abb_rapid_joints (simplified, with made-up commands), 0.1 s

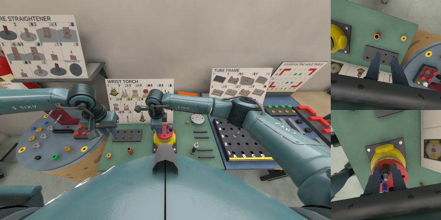R joints 66 8 -86 87 -113 89 -13, 413 38 150, 0 0 -100, 100 1 0, 24. L joints 97 62 -112 128 -98 75 -110, 346 237 222, 1 0 -100, -7 100 0, 24. Torso joints 500. Base. Head 0 49. Camera 107 0 645, 66 0 -75, 0 -100 0
T_ROB_R: MoveAbsJ [66.4,7.8,-86.4,86.5,-113.2,88.9,-12.6], v10, fine, tool0;
T_ROB_R: g_MoveTo 23.6;
T_ROB_L: MoveAbsJ [97.4,62.0,-112.4,128.3,-97.6,75.4,-109.5], v10, fine, tool0;
T_ROB_L: g_MoveTo 23.9;
Set_torso [500.1];
Set_base [0.0,0.0,0.0];
Set_head [0.0,48.7];

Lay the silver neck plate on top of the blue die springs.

T_ROB_R: MoveAbsJ [67.4,7.9,-85.8,87.4,-112.3,89.9,-12.2], v40, fine, tool0;
Set_head [-0.1,48.6];
